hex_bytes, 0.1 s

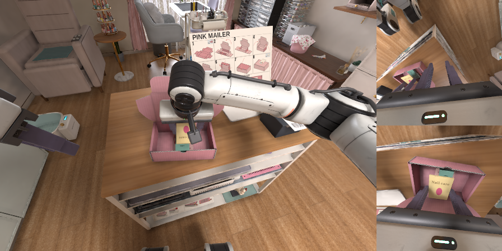R -6 390 333, -1 93 37, -100 1 -5, 70. L -273 270 182, 6 95 30, -98 0 21, 40. Base. Head -3 48. Camera 1182, 0 74 67, 100 0 0

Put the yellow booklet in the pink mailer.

82982085A80080080079E800800800800800800AFF800800800800800
